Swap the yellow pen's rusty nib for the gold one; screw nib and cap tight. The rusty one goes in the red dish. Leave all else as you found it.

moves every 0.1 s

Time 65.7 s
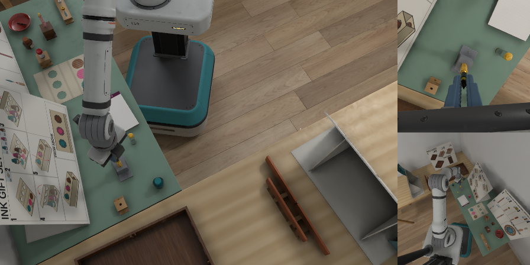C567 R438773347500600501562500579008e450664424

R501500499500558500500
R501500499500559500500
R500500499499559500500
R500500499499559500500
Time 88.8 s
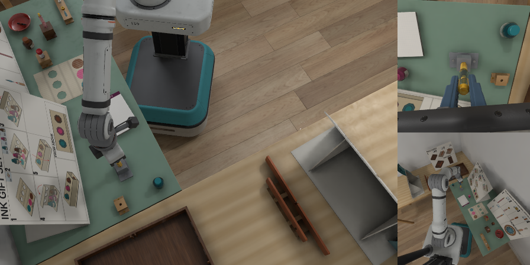C567 R438772347500600500556500417016e450663424

R500501500500558500500
R500501500500559500500
R500501500500559500500
R500501500500559500500
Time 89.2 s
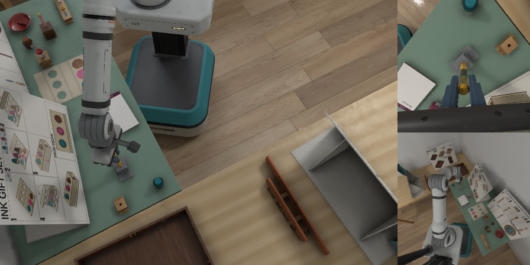C567 R438772347500600501466501406016e450664424

R500501500500558500500
R500501500500558500500
R500501500500559500500
R500501500500555500510
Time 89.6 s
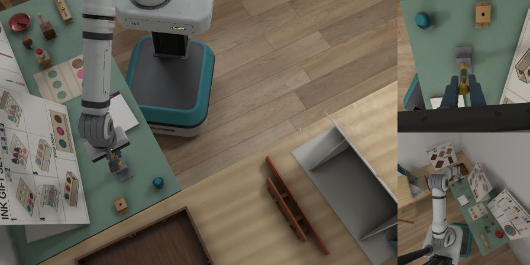C567 R438772347500600501412500453016e450664424

R500501500500533500509
R500501500500507500500
R500501500500478500500
R500499500500457500500
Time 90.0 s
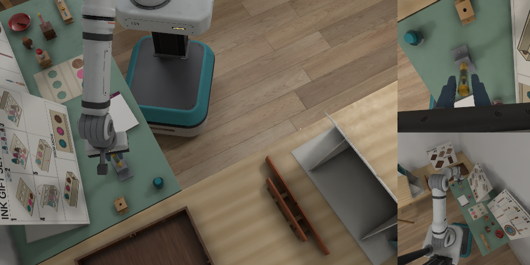C567 R438773347500600501402500478025e450664424

R500499500500446500500
R500499500500444500500
R500500500500445500500
R500499500500445500500
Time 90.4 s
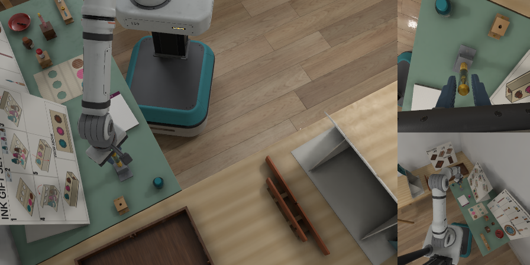C567 R438773347500600501438501422025e450664424

R500499500500445500500
R500499500500445500500
R500500500500445500500
R500500500500444500500
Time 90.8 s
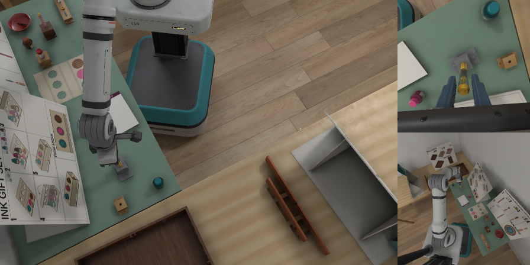C567 R438772347500600501521501402025e450664424

R500500500500444500500
R500500500500445500500
R500500500500445500500
R500499501500445500500
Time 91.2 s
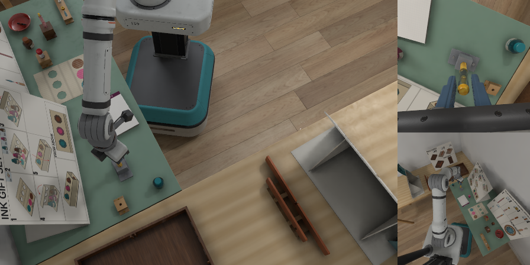C567 R438773346500600500585500447025e450664424

R500499501500445500500
R500499500500445500500
R500500500500445500500
R500500500500445500500
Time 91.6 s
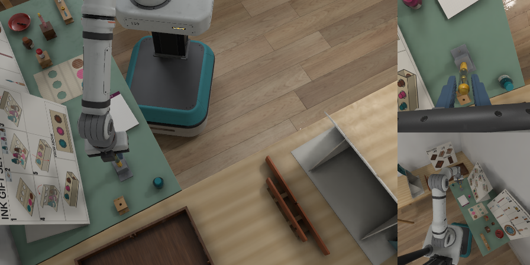C567 R438772346500600500598500522025e450664424

R500500500500444500500
R500500500500444500500
R500500500500445500500
R500499501500448501475
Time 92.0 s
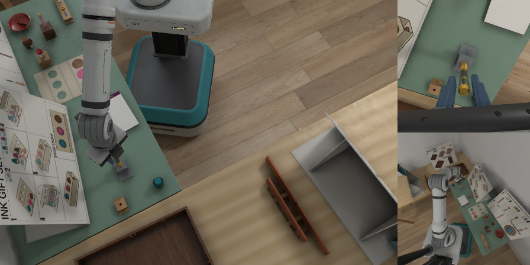C567 R438773346501600500553499585025e450664424

R500499501500464501500
R500500500500482500500
R500500500500494500500
R500500500500498500500
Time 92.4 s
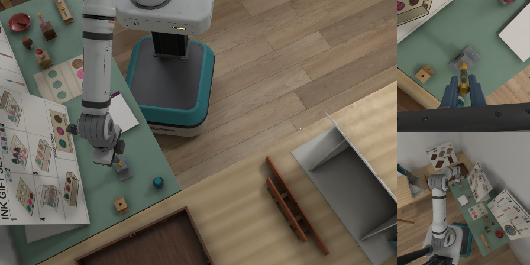C567 R438772347500600501520499598016e450664424

hold
hold
hold
hold
R500500500500523500500
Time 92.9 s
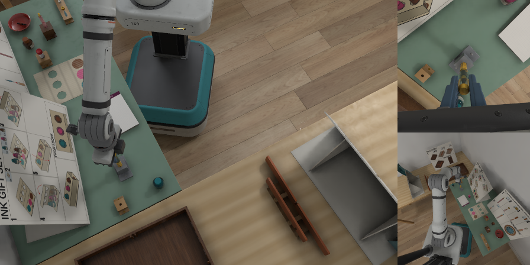C567 R438772347500600501522499598016e450664424

R500500500500545500500
R500500500500556500500
R500500500500556500500
R500500500500556500500
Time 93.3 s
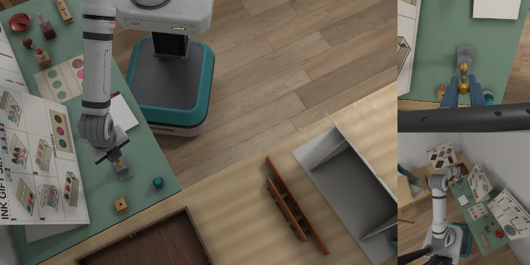C567 R438772347500600501579500561016e450664424

R500500500500556500500
R500500500500557500500
R500500500500557500500
R500500500500556500500
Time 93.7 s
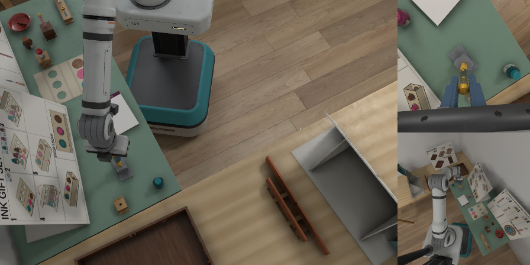C567 R438772347500600501597500476016e450664424

R500500500499556500500
R500500500499557500500
R500500500500557500500
R500500500500556500500
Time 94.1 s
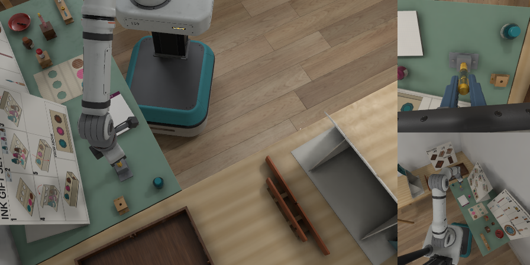C567 R438772347500600501549501413016e450664424

R500500500500556500500
R500500500500556500500
R500500500500557500500
R500500500500557500500
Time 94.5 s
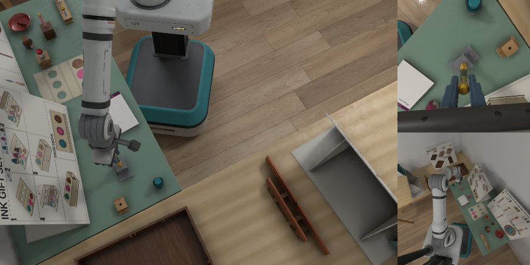C567 R438773347500600501471501404016e450664424

R500500500500557500500
R500500500500556500500
R500500500500555500500
R500500500500548500500
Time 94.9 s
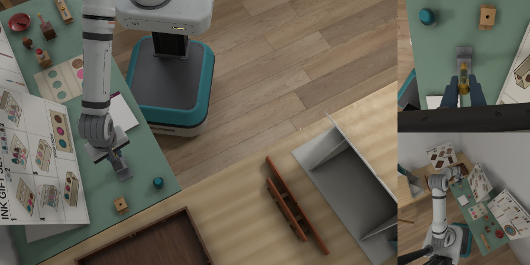C567 R438773347500600500412501452016e450664424

R500500500500539500500
R500500500500528500500
R500500500500520500500
R500500500500514500500
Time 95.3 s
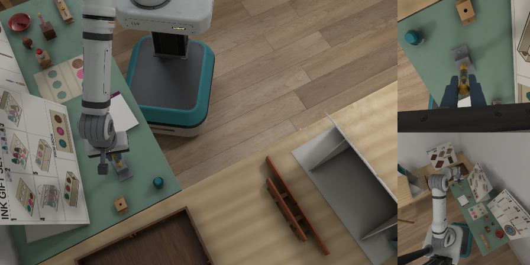C567 R438773346500600500401500487016e450664424

R500500501500509500500
R500500501500505500500
hold
hold
R500500500500500500520
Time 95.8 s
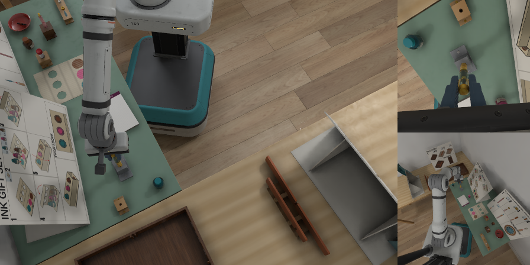C567 R438773347500600500400500493016e450664424

hold
hold
hold
hold
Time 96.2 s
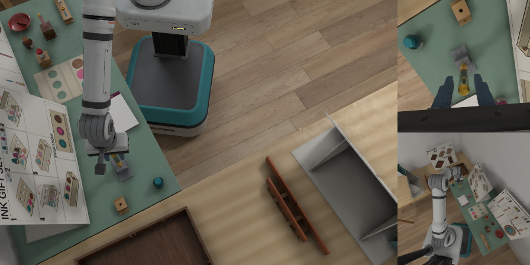C567 R438773347500600500400500493036e450664424

hold
R500498500
R500493500
R500484501
R500470502499500500500
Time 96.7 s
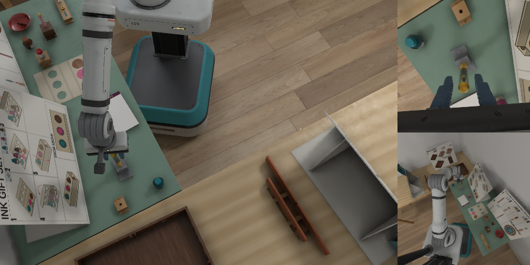C567 R438771346500600500400500493036e450662425

R500459506496500501540
R502456516488500502540
R504460526480500502540
R504464531476500503533
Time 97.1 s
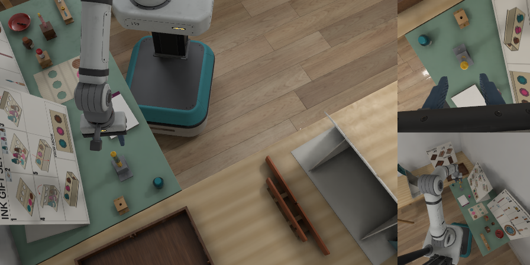C567 R439755351498599489400497493052e452648441

R503469529477500503500
R503478521483500502500
R502486513490500501500
R501493505496500501500
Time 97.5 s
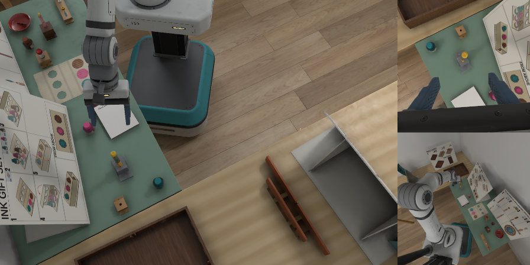C567 R441744362494591460401492494080e455636460

hold
R500500500500500500500
hold
hold
